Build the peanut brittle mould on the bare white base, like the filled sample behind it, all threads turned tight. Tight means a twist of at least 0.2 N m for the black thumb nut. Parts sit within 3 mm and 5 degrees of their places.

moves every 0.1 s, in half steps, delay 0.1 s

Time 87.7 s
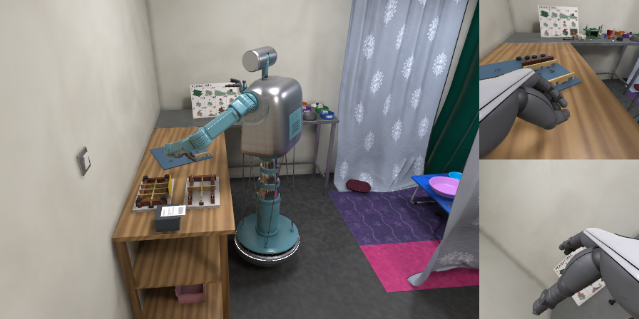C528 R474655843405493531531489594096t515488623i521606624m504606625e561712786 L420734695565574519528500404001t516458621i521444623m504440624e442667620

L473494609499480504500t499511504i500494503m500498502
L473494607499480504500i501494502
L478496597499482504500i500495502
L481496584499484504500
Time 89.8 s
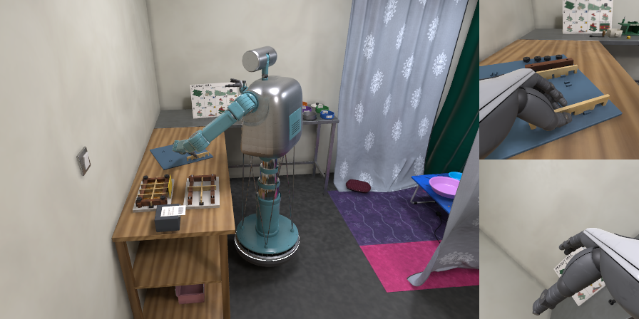C528 R474655843405493531531489594096t515488623i521606624m504606625e561712786 L416747732556577531548500412013t515467625i521439626m504439626e437681643

hold
Lt500494500i500506500m500506500
hold
Li500506500
L500502500t500495500i500506500m500501499
Lt500497499i500503499m500503498
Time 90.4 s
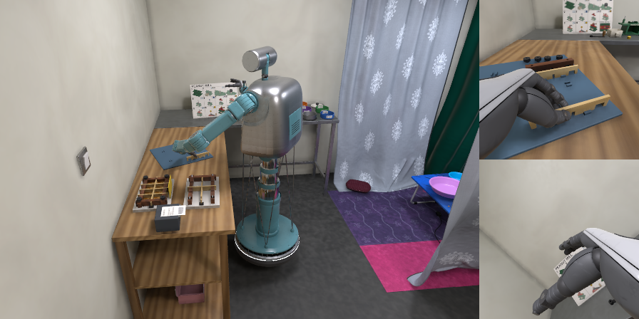C528 R474655843405493531531489594096t515488623i521606624m504606625e561712786 L416747732556577531548500412005t515463625i521444626m504442627e437681643

Lt500491497i500506497m500505498
Lt501486494i499509495m500507497
Lt501485494
L500492498t501487495i499510496m500507497
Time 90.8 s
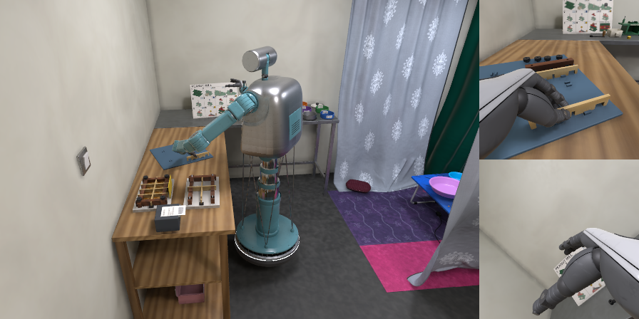C528 R474655843405493531531489594096t515488623i521606624m504606625e561712786 L416747732556577531548500412002t516461624i521445625m504443626e437681643

L501476496
L501454488500502500500
L504436476500504500500
L507432454500508498500
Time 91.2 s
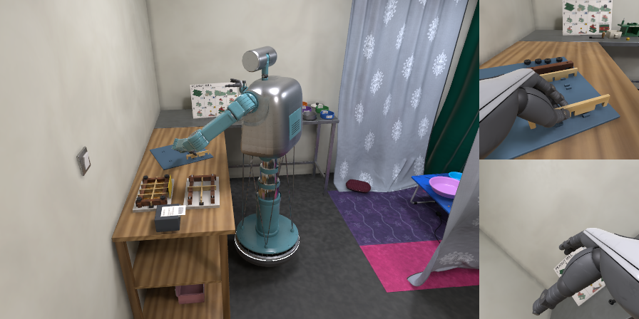C528 R474655843405493531531489594096t515488623i521606624m504606625e561712786 L416743731556577531548500412001t515460624i521444625m504444625e436678641

L511436431500510498500
L514448411500512500500
L517462401500514500500
L517478397500516498500
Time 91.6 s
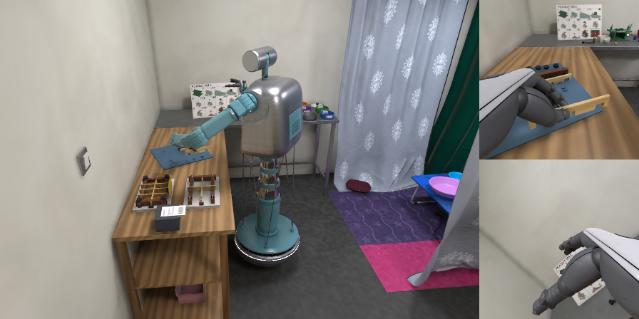C528 R474655843405493531531489594096t515488623i521606624m504606625e561712786 L418730718558577527542500409001t515461624i521445625m504444625e437669627

L517488397500516498500
L518494395500516498500
L518498395500516500500
L517500393500516500500
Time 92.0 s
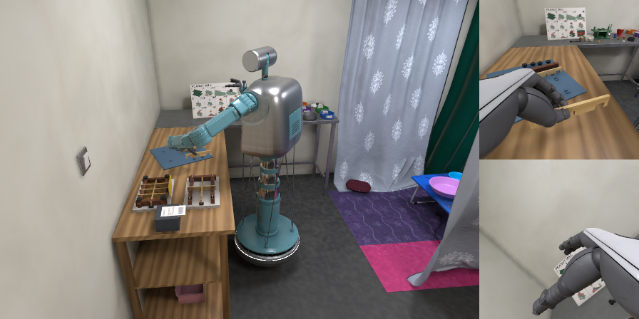C528 R474655843405493531531489594096t515488623i521606624m504606625e561712786 L422726696561577521532500405001t515461624i521445625m504444625e443661615

L517500393500516500500
L518502393500516498500
L518504395499516498500
L518506395498514500500
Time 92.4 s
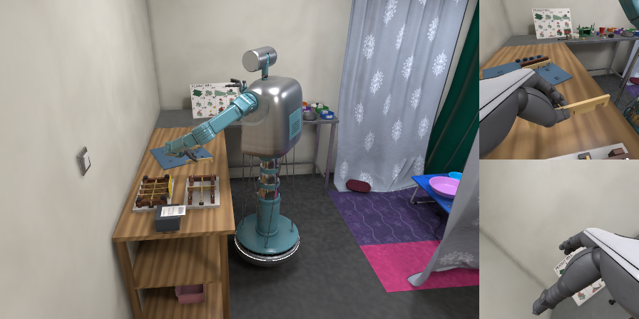C528 R474655843405493531531489594096t515488623i521606624m504606625e561712786 L426726673562577515521501402001t515461624i521445625m504444625e448654608

L518510395498514500500
L516516403500514500500
L512524419500514500500
L510528443
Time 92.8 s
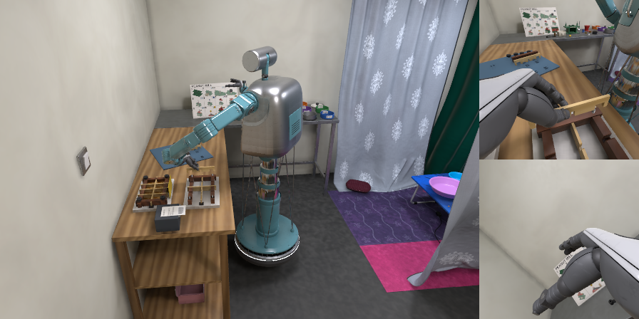C528 R474655843405493531531489594096t515488623i521606624m504606625e561712786 L430728652563577508512501401001t515461624i521445625m504444625e451650605

L506528468498506500500
L503522486
L501512496
hold
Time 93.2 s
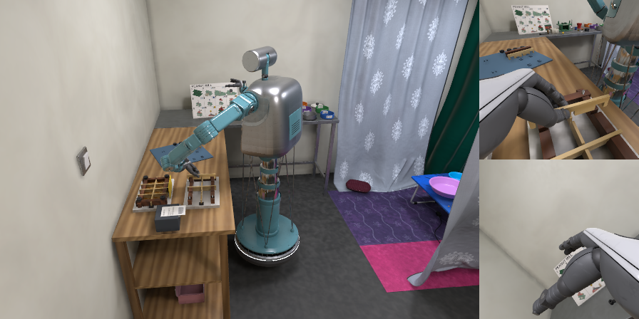C528 R474655843405493531531489594096t515488623i521606624m504606625e561712786 L431734644564577505507500400001t515461624i521445625m504444625e451653605

hold
hold
L498504500504498499500
L498508500508498500500
L500510498508498500500
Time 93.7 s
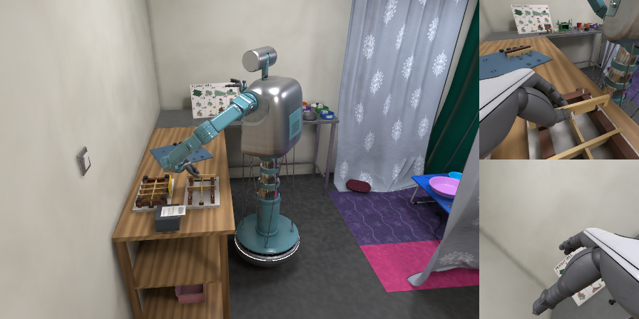C528 R474655843405493531531489594096t515488623i521606624m504606625e561712786 L431734643564577506507501400001t515461624i521445625m504444625e451654606

L502510499508498500500
L502510499
L500512500
L500510502
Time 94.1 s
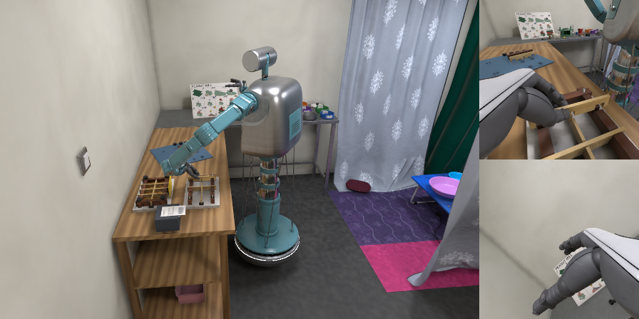C528 R474655843405493531531489594096t515488623i521606624m504606625e561712786 L431736643564576511509507401001t515461624i521445625m504444625e450656606

L500510500
L500510500
L500510500
L500510500
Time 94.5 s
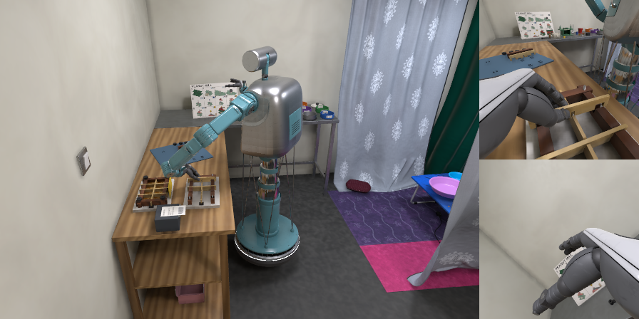C528 R474655843405493531531489594096t515488623i521606624m504606625e561712786 L431739643564576511509507401001t515461624i521445625m504444625e450658607

L500510500
L500512500
L500512500
L500510500
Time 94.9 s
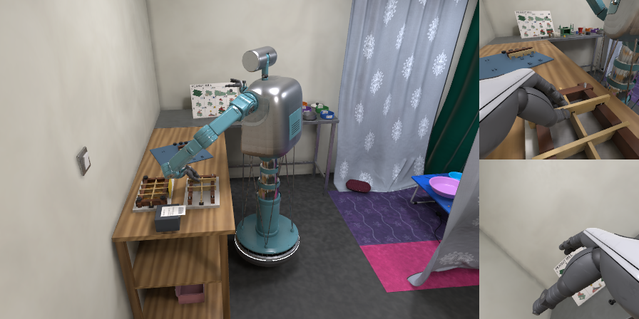C528 R474655843405493531531489594096t515488623i521606624m504606625e561712786 L431741643564576511509507401001t515461624i521445625m504444625e450660608

L500510500
L498512500
L500510500
L500510500t500488495i499511495m501504498
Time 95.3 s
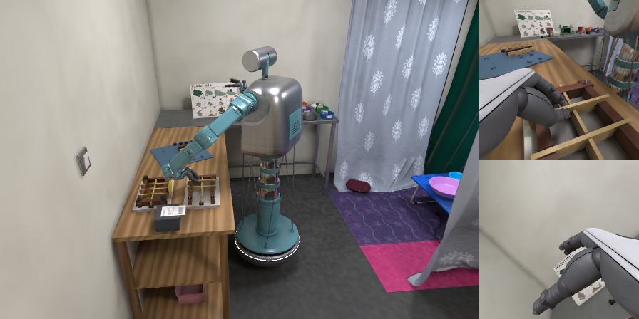C528 R474655843405493531531489594096t515488623i521606624m504606625e561712786 L431743643564576511509507401001t516461624i521445625m504445625e450662609

L500510500
hold
hold
hold
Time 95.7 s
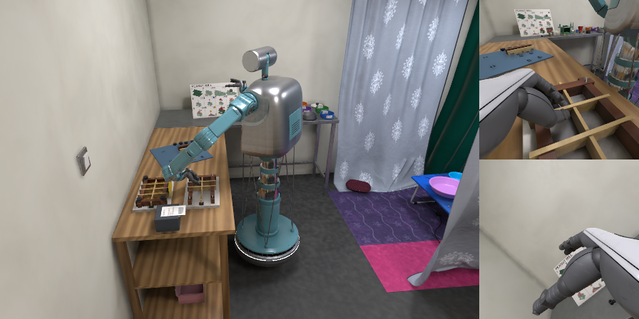C528 R474655843405493531531489594096t515488623i521606624m504606625e561712786 L431745643564576511509507401001t515461624i521445625m504445625e450663610

Lt500493498i500505498m500502499
Lt500500501i500501500m499500500
Lt500501500i500499500m500499500
Lt500502500i500498500m500498500
Lt500502499m501498499
Lt500503500i500497500m500497500
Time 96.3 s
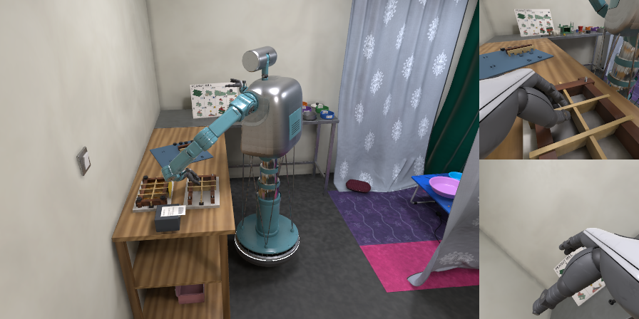C528 R474655843405493531531489594096t515488623i521606624m504606625e561712786 L431745643564576510509506401005t515463624i521443625m504443625e450663610

L500490500t500502500
L500476500t500502500m500497500
L500464500i500499500m500498500
L500458500t500502500i500499500
